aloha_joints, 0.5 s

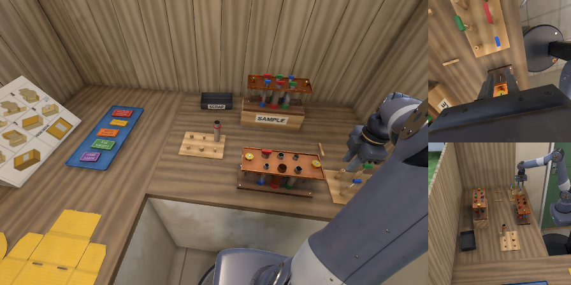R joints 29 28 84 0 68 -121, 450 -217 194, 0 0 -100, -100 -3 0, 26. Torso joints 518. Base. Camera 18 166 702, 66 11 -74, 17 -99 0
[0.508, 0.486, 1.461, 0.001, 1.190, -2.108, 0.24, 0.518, 0.000, 0.000, 0.000]

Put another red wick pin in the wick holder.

[0.241, 0.411, 1.544, 0.004, 1.184, -1.842, 0.24, 0.518, 0.000, 0.000, 0.000]
